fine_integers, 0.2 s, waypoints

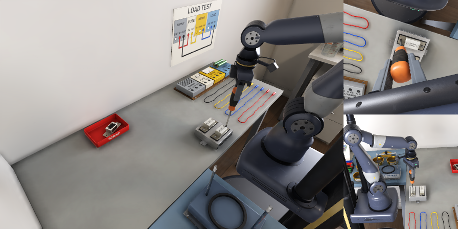R 281 69 219, -2 -1 -100, -55 84 0, 29. Base. Camera 51 693 637, 50 -57 -65, -72 -69 5
28050,6872,21892,8884,-29908,67,2880,0,0,0

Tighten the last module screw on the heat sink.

28050,6927,22123,8904,-29857,48,39,10,-4,-1
